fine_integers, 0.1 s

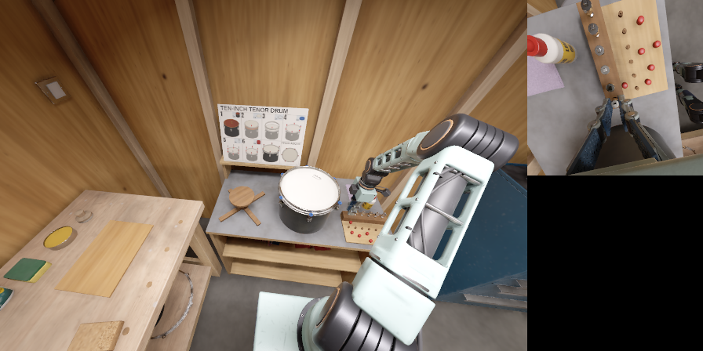R 524 -227 83, -1 0 -100, -100 1 1, 15. Base. Camera 1 144 808, 70 7 -71, 11 -99 0
52403,-22749,8308,22086,-22274,-38,1467,0,0,0

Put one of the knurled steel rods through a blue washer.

52403,-22749,9308,22083,-22279,-20,767,-1,0,0
